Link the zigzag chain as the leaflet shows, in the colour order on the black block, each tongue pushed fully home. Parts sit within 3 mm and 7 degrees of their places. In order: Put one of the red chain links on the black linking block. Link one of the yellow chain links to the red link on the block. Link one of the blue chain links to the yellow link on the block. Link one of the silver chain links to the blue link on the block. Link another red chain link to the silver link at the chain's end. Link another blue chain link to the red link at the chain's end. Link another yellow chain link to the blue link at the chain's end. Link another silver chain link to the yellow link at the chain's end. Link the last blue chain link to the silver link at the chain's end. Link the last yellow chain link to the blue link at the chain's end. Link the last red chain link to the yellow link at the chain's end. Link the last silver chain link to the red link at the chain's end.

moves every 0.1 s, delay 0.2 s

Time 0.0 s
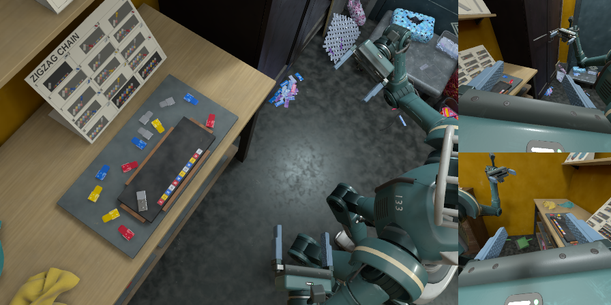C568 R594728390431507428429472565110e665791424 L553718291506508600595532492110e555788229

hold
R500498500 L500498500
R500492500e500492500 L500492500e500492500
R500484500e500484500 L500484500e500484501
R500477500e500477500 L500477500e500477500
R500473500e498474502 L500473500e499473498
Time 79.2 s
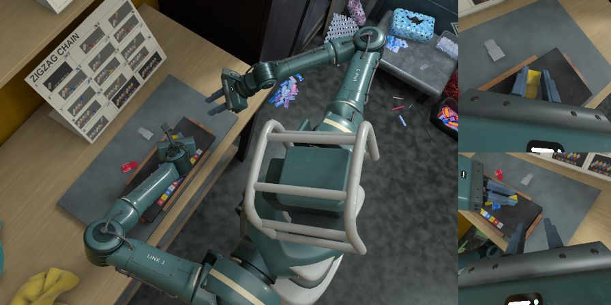C568 R499780398428567486480500598035e610723421 L473796381487572568598501519025e443726285

hold
hold
L500502496
L501501494
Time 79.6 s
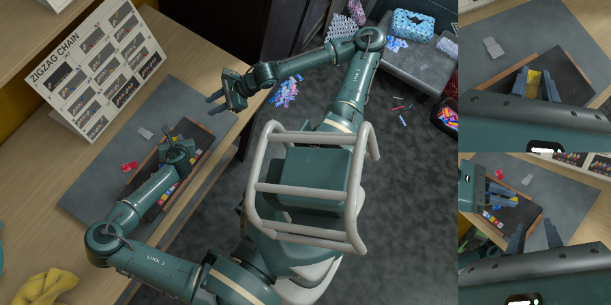C568 R499780398427567486480500598035e610723421 L473797380486571569598501519025e442728284

L502501491
L502501490
L503501488
L503501487
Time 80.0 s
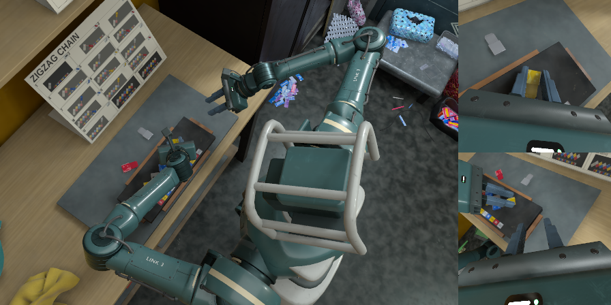C568 R499780398427567486480500598035e610723421 L473797378486571569598501519025e442729283

L503501488500501500500
L502500490
L502500494
L501500498
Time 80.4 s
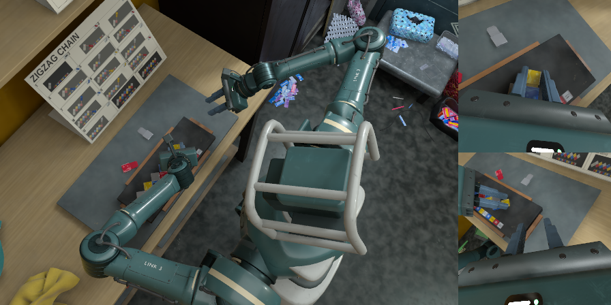C568 R499780398427567486480500598035e610723421 L474797373487571569598501518025e441729279

hold
hold
L500500500
L501500500500500500510
hold
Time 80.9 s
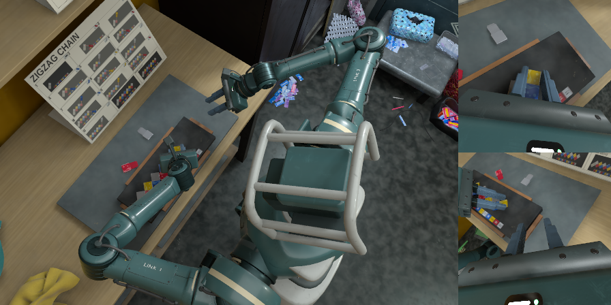C568 R499780398427567486480500598035e610723421 L475797372487571569598501518025e440730278

hold
hold
L500499500
L499494500e500492501
L497487500500498500500
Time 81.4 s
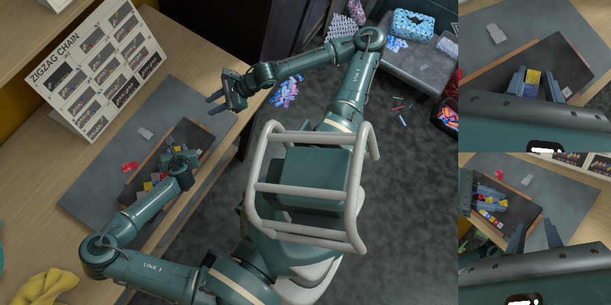C568 R499780398427567486480500598035e610723421 L475797372487571569598501518035e440730278

L491485497500489500500
L483487494500477500500
L476491491500468499500e505504512
L472494490500462500500e506504517
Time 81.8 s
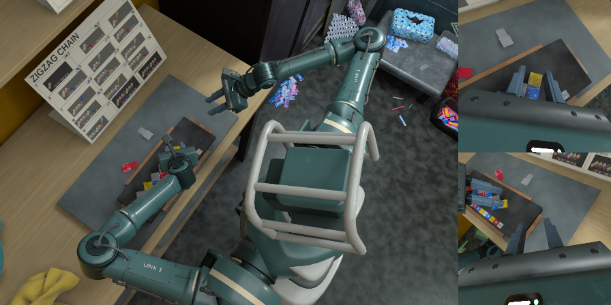C568 R499780398427567486480500598035e611724421 L472793371480571567596501528035e440727278

L470496490501460500500e508506520
L469498489501459500500
L469499488500459500500
L469501488500459501500
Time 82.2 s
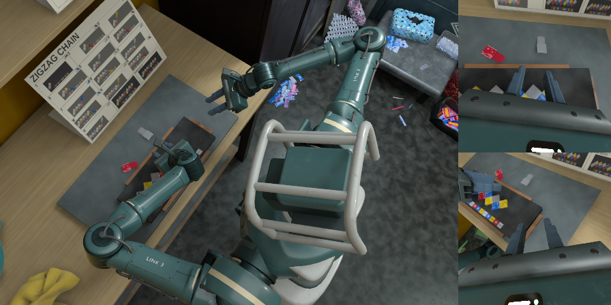C568 R499780398427567486480500598035e610723421 L461790366449571548568499574035e442729284

L469503489500460501500e513506523
L469503489500460500500e513497523
L470504489500460500500e514494523
L471506489500461501500e514500520
